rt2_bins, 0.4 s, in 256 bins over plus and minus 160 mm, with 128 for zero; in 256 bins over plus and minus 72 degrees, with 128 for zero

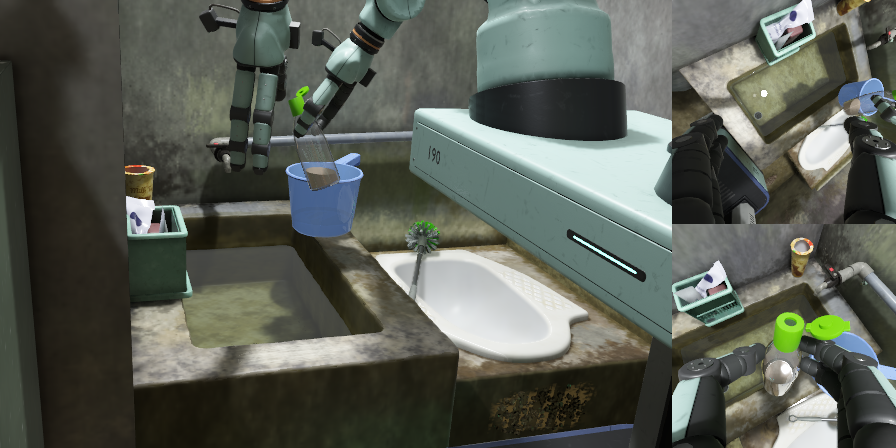R 169 -762 253, 46 -26 -85, -51 -86 -1, 41, tips 0 -34 176, 15 26 178, -15 32 177. L 316 -454 320, -10 -36 -93, -39 -84 37, 152, tips 0 92 177, 15 -91 178, -15 -91 178. Camera 532 574 526, -29 -90 -32, -96 29 5

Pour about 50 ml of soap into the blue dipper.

0 99 99 124 117 162 110 211 128 128 128 128 128 128 128 128 128 139 194 144 132 127 128 0 128 128 128 128 128 128 128 128 128
